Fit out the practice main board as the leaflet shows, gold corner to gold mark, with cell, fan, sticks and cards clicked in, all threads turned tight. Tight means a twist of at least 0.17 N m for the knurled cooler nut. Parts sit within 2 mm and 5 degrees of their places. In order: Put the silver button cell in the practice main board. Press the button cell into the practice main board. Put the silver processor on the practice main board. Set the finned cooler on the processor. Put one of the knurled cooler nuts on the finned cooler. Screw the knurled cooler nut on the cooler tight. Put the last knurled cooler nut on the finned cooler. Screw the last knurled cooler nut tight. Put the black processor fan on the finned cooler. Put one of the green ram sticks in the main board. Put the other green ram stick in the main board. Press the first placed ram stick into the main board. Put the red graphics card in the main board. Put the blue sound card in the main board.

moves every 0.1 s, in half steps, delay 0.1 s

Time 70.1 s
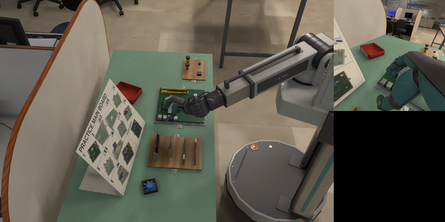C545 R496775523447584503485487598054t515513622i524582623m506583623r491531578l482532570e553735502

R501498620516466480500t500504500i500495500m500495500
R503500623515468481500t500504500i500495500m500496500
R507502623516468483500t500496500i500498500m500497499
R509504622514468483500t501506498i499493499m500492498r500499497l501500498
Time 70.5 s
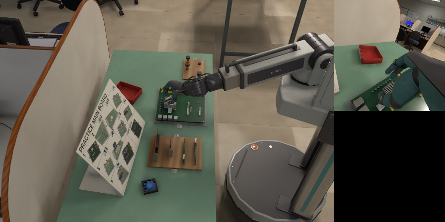C545 R497775548459591502458480589040t515519622i524575623m506574623r491531578l482532570e555733527

R513504620511468483500t500498500i500499500m500499500r500500499l500501500
R517506620509468484500t500502500
R523506622508468482500t500502500i500501500m500501500
R525506618508470482500t501514497i499494499m500494498r500499497l501499498
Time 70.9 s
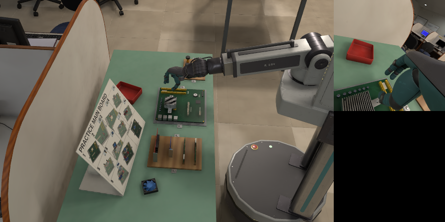C545 R500777574471596501436480574038t515519622i524573623m506572623r491531578l482532570e559731552

R528508619507468483500t500502500i500500501m500501500r500500501l501500501
R531510617507468483500i500501501r500500501
R536510617507466483500
R537510612504464482500
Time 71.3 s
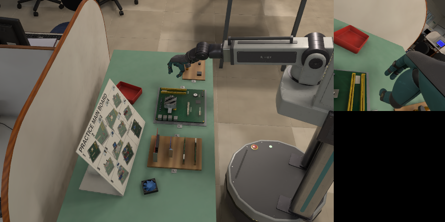C545 R506779599484599501418486556033t515523622i523572624m506572623r492531578l482532570e563730577

R542514611503462480500
R544516608503460480500
R547518600501460481500r500500499
R550522593499458480500
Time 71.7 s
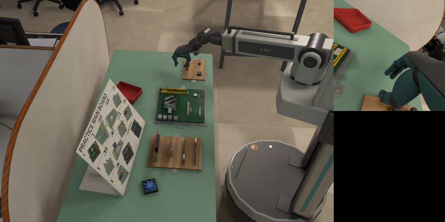C545 R516782622497600500405497531035t515522622i523573624m506573623r491531579l482532571e566729602

R542526570498464483500
R530526543499474485500
R518518520500486491500
R506506506
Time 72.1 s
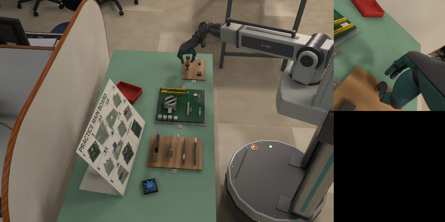C545 R524786634508600499401508509035t515522622i523573624m506573623r492531578l482532571e568731621

hold
hold
R498512501
R499522503500502500500
